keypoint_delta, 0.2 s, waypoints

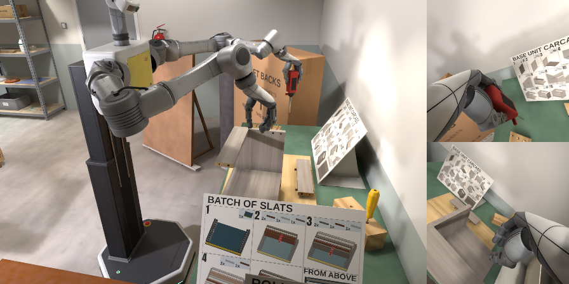R 127 401 902, -17 98 4, 98 17 -4, 20, tips 15 32 135, 25 69 136, 7 68 135, -11 69 132. L 380 426 1490, 1 100 1, -95 1 -32, 35, tips 15 -26 134, 30 -76 136, 8 -78 135, -11 -66 130. Base. Camera 1509, -1 45 89, 100 3 0

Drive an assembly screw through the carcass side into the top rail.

R498499500496499501505501500t500500500i500501500m500500500 L498498500515499506487499497t500450476i492528490m498520492r499497500 B500500500
